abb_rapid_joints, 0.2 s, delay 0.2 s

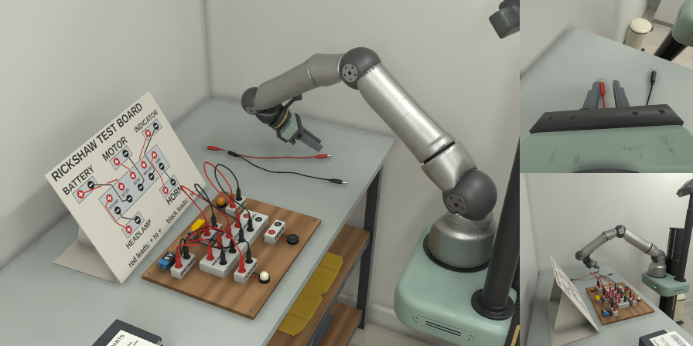R joints 19 52 9 74 -35 99 -33, 503 -225 53, -69 -35 -63, -50 86 7, 24. Torso joints 440. Camera -100 1265 1048, 39 -73 -56, -89 -46 -2
MoveAbsJ [18.9,52.1,9.2,74.5,-35.5,98.6,-32.9], vmax, fine, tool0;
g_MoveTo 24.3;
Set_torso [440.1];

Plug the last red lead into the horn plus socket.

MoveAbsJ [19.2,53.3,10.0,73.4,-39.1,100.6,-29.4], vmax, fine, tool0;
